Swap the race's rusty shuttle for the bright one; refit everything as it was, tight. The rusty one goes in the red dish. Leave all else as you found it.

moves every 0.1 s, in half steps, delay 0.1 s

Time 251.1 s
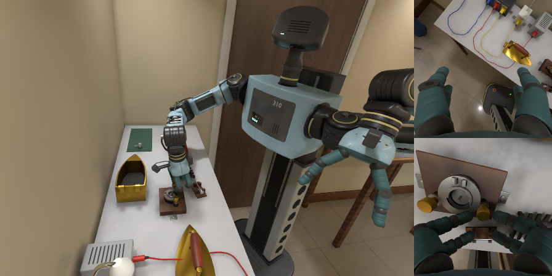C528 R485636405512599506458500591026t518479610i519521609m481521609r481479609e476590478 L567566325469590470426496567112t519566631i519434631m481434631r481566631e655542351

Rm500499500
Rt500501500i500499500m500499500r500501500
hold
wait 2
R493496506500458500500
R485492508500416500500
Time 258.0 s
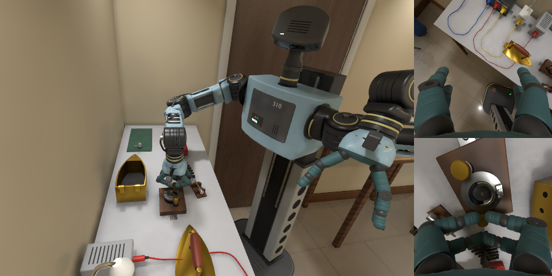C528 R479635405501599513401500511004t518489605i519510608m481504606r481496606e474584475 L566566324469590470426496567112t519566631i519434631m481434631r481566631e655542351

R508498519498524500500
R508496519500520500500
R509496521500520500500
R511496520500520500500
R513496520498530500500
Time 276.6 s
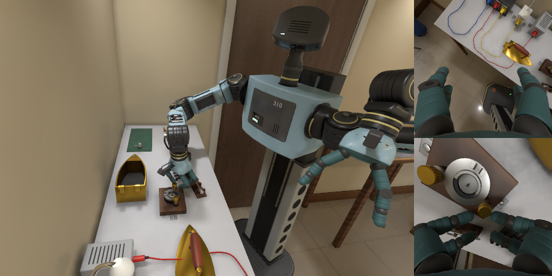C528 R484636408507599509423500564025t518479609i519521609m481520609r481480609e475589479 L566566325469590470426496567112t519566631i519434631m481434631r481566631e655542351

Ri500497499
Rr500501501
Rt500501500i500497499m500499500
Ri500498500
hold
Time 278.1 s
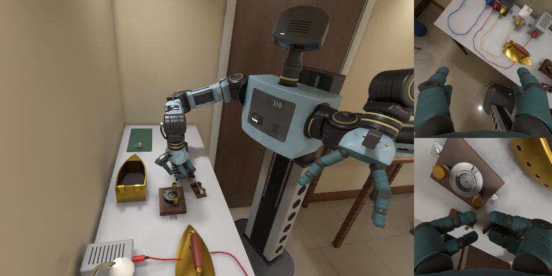C528 R480626411506599509417500556017t518483609i519516608m481517608r481484608e471580482 L566566325469590470426496567112t519566631i519434631m481434631r481566631e655542351

R418488605500410498500
R412494607500406500500
R412498607500404500500
R412500605498404500500
R413500602498402500500
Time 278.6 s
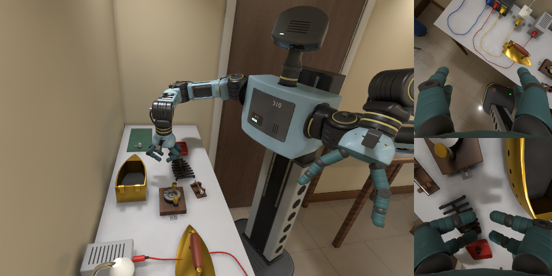C528 R464624430501600510400501499018t518483609i519517609m481517609r481483609e471573501 L566566325469590470426496567112t519566631i519434631m481434631r481566631e655542351

R413500601498402500500
R414500598500402500500
R416500596500404502500
R417498593499404502500
R419498591499404502500
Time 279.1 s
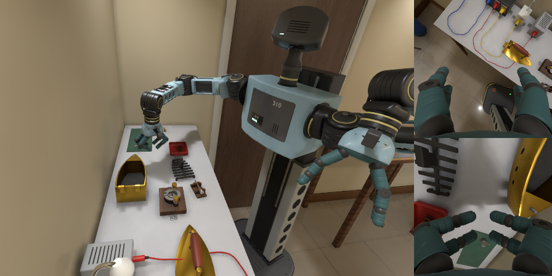C528 R446624450496600507422501437018t518483609i519517609m481517609r481483609e476569518 L566566325469590470426496567112t519566631i519434631m481434631r481566631e655542351

R419498593499404502500
R422502590500402502500
R424504590500404502500
R433510581501410504500
R441518571501420504500
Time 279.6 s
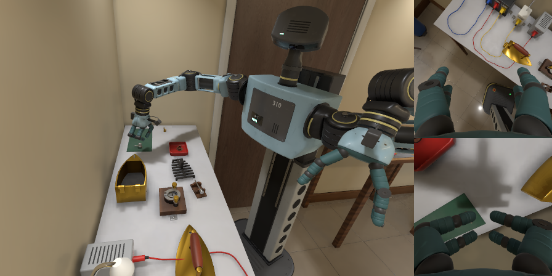C528 R430624468492600501478500403018t518483609i519517609m481517609r481483609e481566528 L566566325469590470426496567112t519566631i519434631m481434631r481566631e655542351

R455524556501438504500
R468528540500456502500
R481528525500472502500
R491526514
R497518507
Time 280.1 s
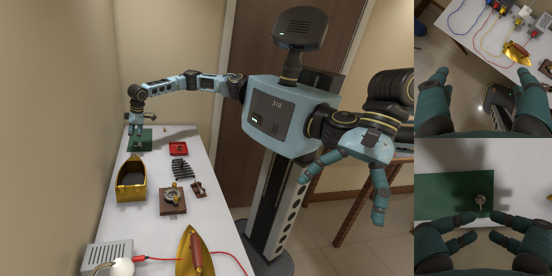C528 R421629479491600498519499402018t518483609i519517609m481517609r481483609e483566530 L566566325469590470426497567112t519566631i519434631m481434631r481566631e655542351

hold
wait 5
R502498500
hold
hold
R502498500
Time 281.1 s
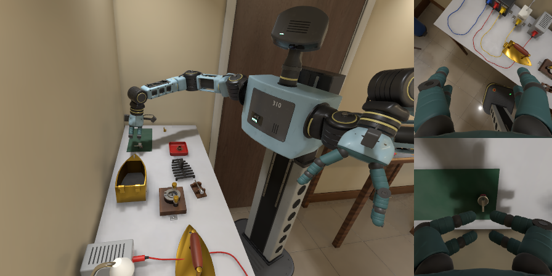C528 R420631480491600498522500402018t518483609i519517609m481517609r481483609e483566530 L566566325469590470426497567112t519566631i519434631m481434631r481566631e655542351

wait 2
R502508500
R502518500500500498500
R502530500500502498500
R500534498
R500536500
R500532500500502500500
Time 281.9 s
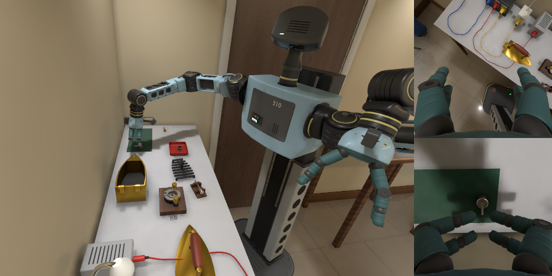C528 R420635480492600498521499402018t518483609i519517609m481517609r481483609e483567529 L566566325469590470426497567112t519566631i519434631m481434631r481566631e655542351

R502528501
R502524501
R502518500
R502512500t500505500i500495500m500495500r500505500
R502506500
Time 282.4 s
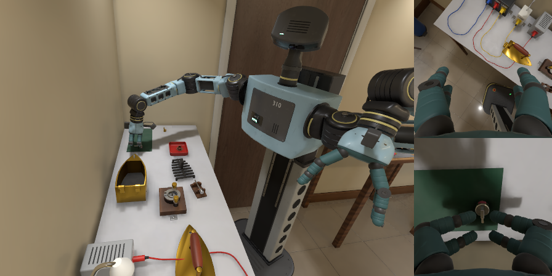C528 R420641480492600498520499402018t518483609i519517609m481517609r481483609e482569528 L566566325469590470426497567112t519566631i519434631m481434631r481566631e655542351

Rt500505500i500495500m500495500r500505500
Rt500505500i500495500m500495500r500505500
Rt500505500i500495500m500495500r500505500
Rt500505500i500495500m500495500r500505500
Rt500499500i500499500m500495500r500505500
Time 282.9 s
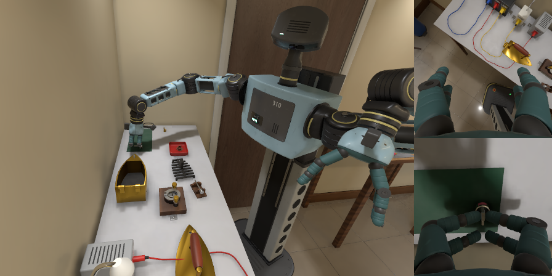C528 R420642479492600498520499402003t518491609i519510609m481510609r481490609e482569528 L566566325469590470426497567112t519566631i519434631m481434631r481566631e655542351

Rt500503497i500494496m500495496r500505496
Rt500511490i500483484m500485485r500515485
Rt500518482i500476472m500478472r500522472
Rt500518481i500476469m500478470r500522470
Rt500517483i500476470m500478473r500522473
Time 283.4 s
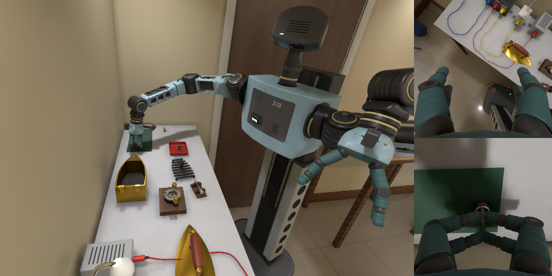C528 R420642479492600498520499402000t518493607i519507608m481505606r481495606e482569528 L566566325469590470426497567112t519566631i519434631m481434631r481566631e655542351

hold
hold
R500494500
R500486500
R502476501
R502468501
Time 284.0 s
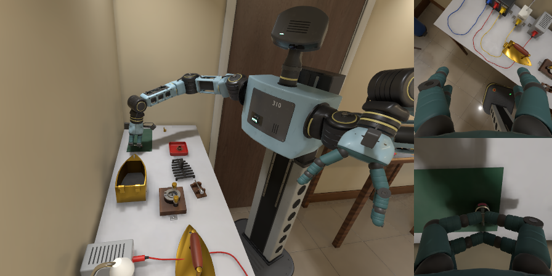C528 R420641479492600498520499402000t519493607i519507607m481504606r481496606e482569528 L566566325469590470426497567112t519566631i519434631m481434631r481566631e655542351

R504458499
R506448492
R517434476
R532424453
R550426423e486486485
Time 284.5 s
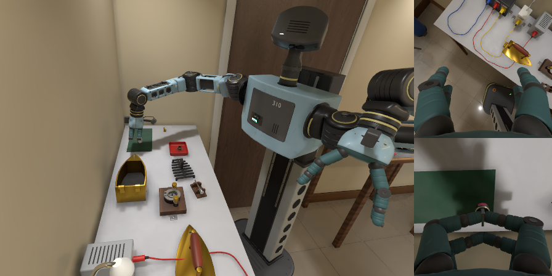C528 R421631477491600498520499402000t519493607i519507607m481504606r481496606e483567529 L566566325469590470426497567112t519566631i519434631m481434631r481566631e655542351

R567440398e479494472
R579460379e472502459
R585478369500498498500e467510446
R586490367
R586496367500498498500
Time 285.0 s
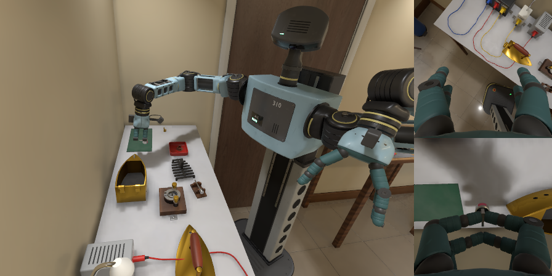C528 R435622456491600498521500402000t519493607i519507607m481504606r481496606e479566524 L566566325469590470426497567112t519566631i519434631m481434631r481566631e655542351

R588498366
R588498366
R588498366
R586498367
R586498367e482514379
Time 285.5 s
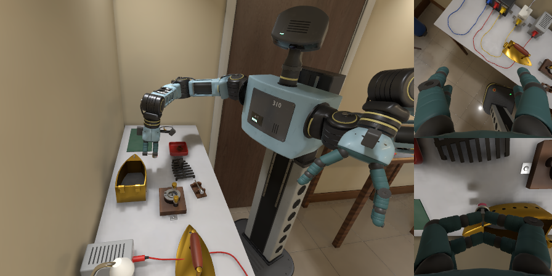C528 R451622429492600498521500402000t519493607i519507607m481504606r481496606e472571507 L566566325469590470426497567112t519566631i519434631m481434631r481566631e655542351

R586500369e490510377
R585502371
R582506378498498500500
R570512395
R557518417
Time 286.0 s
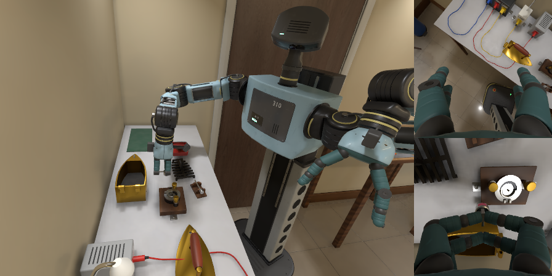C528 R468622402492600499521500402000t519493607i519507607m481504606r481496606e469573482 L566566325469590470426497567112t519566631i519434631m481434631r481566631e655542351

R538524444
R525526465
R513526485
R507524494
R502520500
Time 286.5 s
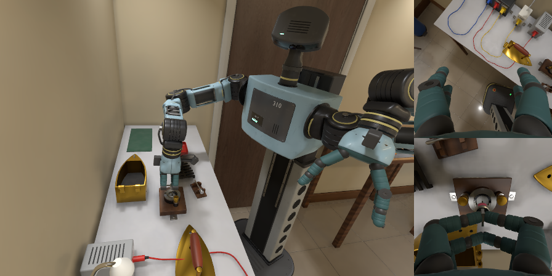C528 R474627392492600498522500402000t519493607i519507607m481504606r481496606e472576470 L566566325469590470426497567112t519566631i519434631m481434631r481566631e655542351

R500516502
R500510502
hold
hold
Rt500517484i500476469
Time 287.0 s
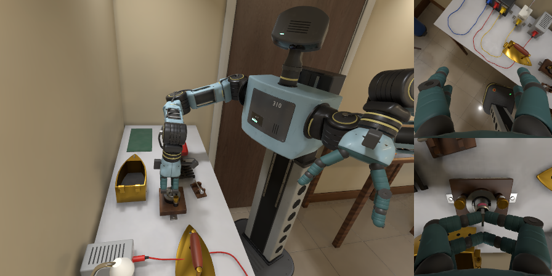C528 R474630392492600498522500402000t519493607i519507607m481504606r481496606e473577469 L566566325469590470426496567112t519566631i519434631m481434631r481566631e655542351

hold
hold
hold
hold
R499500504
hold
hold
R499498504
hold
R501498504
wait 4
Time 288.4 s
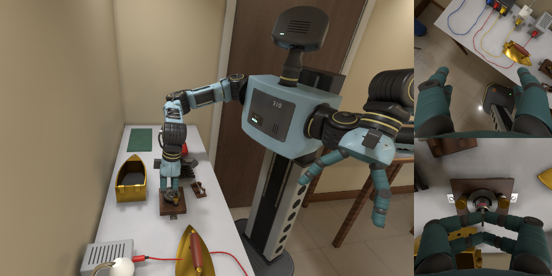C528 R474630392492600498522500402000t519493607i519507607m481504606r481496606e473578470 L566566325469590470426496567112t519566631i519434631m481434631r481566631e655542351

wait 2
R499500502502498500500
R499502502
R499506502
R499508502
R500512502t500517485i500477468
R500512502
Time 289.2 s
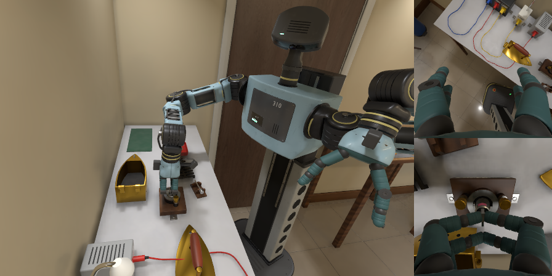C528 R474631392492600499523500403000t519493607i519507607m481504606r481496606e473578470 L566566325469590470426496567112t519566631i519434631m481434631r481566631e655542351

R500512502
R500512502
R500512502
R501512504
R501512504
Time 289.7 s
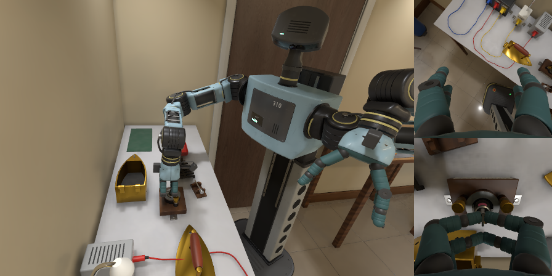C528 R474634392492600499523500403000t519493607i519507607m481504606r481496606e473579469 L566566325469590470426496567112t519566631i519434631m481434631r481566631e655542351

R501514504
R500514502
R501514504
R501516504
R501520504
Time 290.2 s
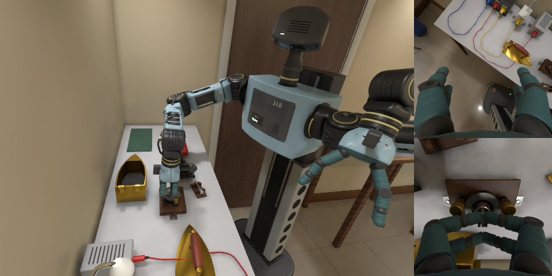C528 R474635392492600498523500403000t519493607i519507607m481504606r481496606e473580470 L567566325469590470426496567112t519566631i519434631m481434631r481566631e655542351

R500524502
R501526504t500516486i500477470
R503528503t500516484i500477473
R503532503
R503536503t500516486i500477475
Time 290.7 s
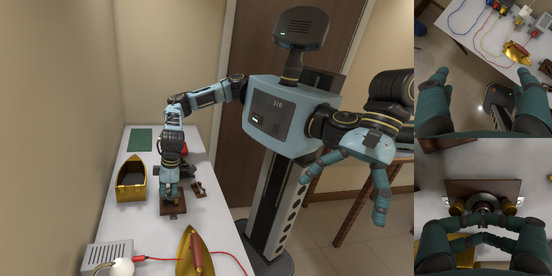C528 R474636392493600498523500403000t518494604i519507604m481504606r481496606e474580469 L567566325468590470426496567112t519566631i519434631m481434631r481566631e655542351

R500500502500500500500
R500500502500500502500
hold
hold
hold
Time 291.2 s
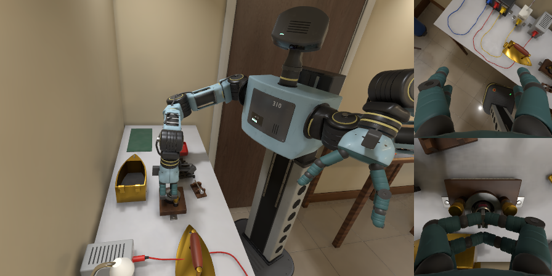C528 R474636392494600499523500403000t519494605i519507605m481504606r481496606e474580469 L566566325469590470426496567112t519566631i519434631m481434631r481566631e655542351

hold
R500500502500500500500
hold
hold
hold
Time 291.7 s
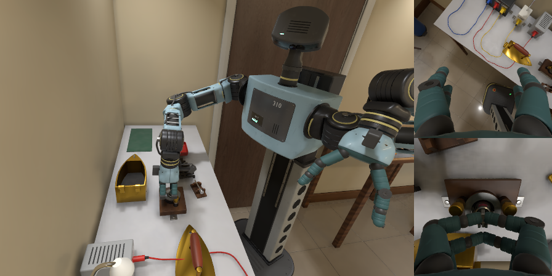C528 R473636392494600499523500403000t519493605i519507605m481504606r481496606e474580470 L566566325469590470426496567112t519566631i519434631m481434631r481566631e655542351

R500498502
hold
Rm500479473
R500500502m500480473r500520474
R500500502500500500500t500515487i500479477m500482478r500518478
Rt500507495i500489492m500493492r500507492
Rt500499500i500501500m500504500r500496500
Rt500497500i500503500m500507500r500493500
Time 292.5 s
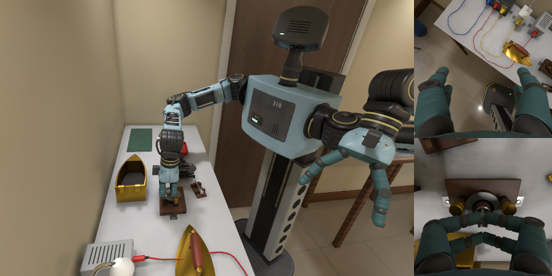C528 R473636392494600499523500403000t519493606i519507606m481505606r481495606e474580469 L566566325469590470426496567112t519566631i519434631m481434631r481566631e655542351

Rt500496500i500504500m500508501r500492501
Ri500504500
Rt500497500m500503500r500497500
Rm500500499r500500499
Rt500498500i500502500
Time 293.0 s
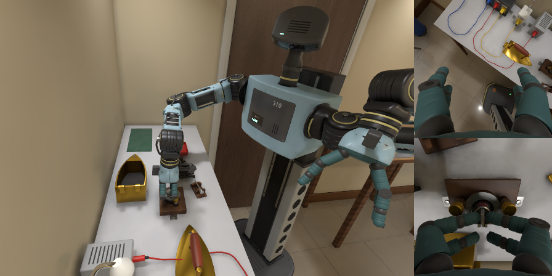C528 R473636392494600499523500403007t519488606i519512606m481513606r481487606e474580469 L566566325469590470426496567112t519566631i519434631m481434631r481566631e655542351

R501496504499500502500m500499500r500501500
R503490503499500504500m500498500r500502500
R503478503i500499500
R503466503t500496501i500504502m500506502r500494502
R501454504t500488504i500512504m500514504r500486504
R499444504498500500500i500513504r500487504
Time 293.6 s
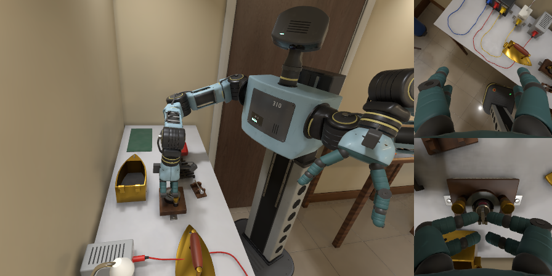C528 R474633392492600499523500403011t519486606i519513606m481512606r481488606e473579470 L566566325469590470426496567112t519566631i519434631m481434631r481566631e655542351

R492424510495500505500t500492503m500509503r500491503
R481406517490500511500i500505502m500505502
R466402531484500520500
R452412542476500530500t500499500
R441430555472500537500r500499500
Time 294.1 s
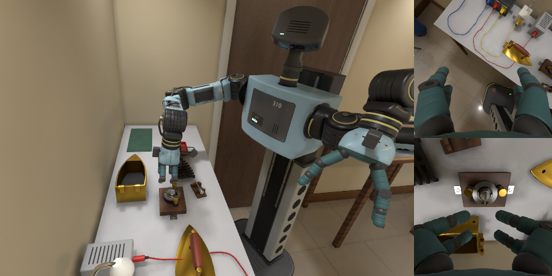C528 R471618394487599494523497403035t519474611i519526610m481526611r481475610e471574473 L566566325469590470426496567112t519566631i519434631m481434631r481566631e655542351

R434444561468502540500
R431454563466500541500
R431458563465500543500
R433458563465500543500e514484620
R435458563465500543500
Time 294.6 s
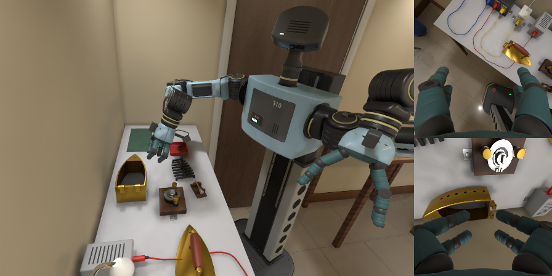C528 R458606405462588474525483405036t519474610i519526611m481526611r481474611e469570494 L566566325469590470426496567112t519566631i519434631m481434631r481566631e655542351

R443462556470500538500
R454468550474500531500
R467478536483500523500
R477484526487500515500
R487490515492500510500
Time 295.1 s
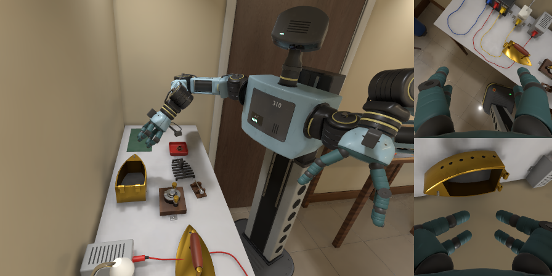C528 R446599415442569458531471410036t519474610i519526611m481526611r481474611e474568514 L566566325469590470426496567112t519566631i519434631m481434631r481566631e655542351

hold
hold
hold
hold
hold
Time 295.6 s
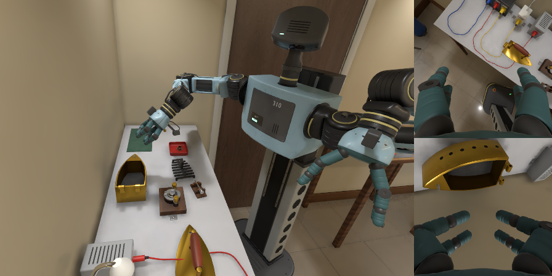C528 R445598417439565455533469411036t519474610i519526611m481526611r481474611e475568518 L566566325469590470426496567112t519566631i519434631m481434631r481566631e655542351

R500500500
hold
hold
hold
hold
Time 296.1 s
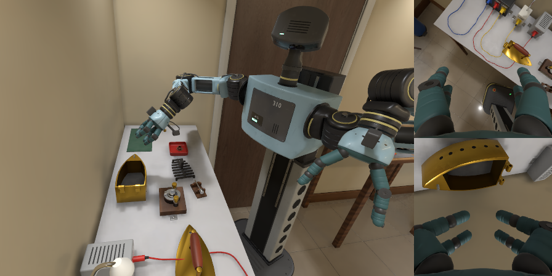C528 R444598417439565455532469411036t519474610i519526611m481526611r481474611e475568517 L566566325469590470426497567112t519566631i519434631m481434631r481566631e655542351

done
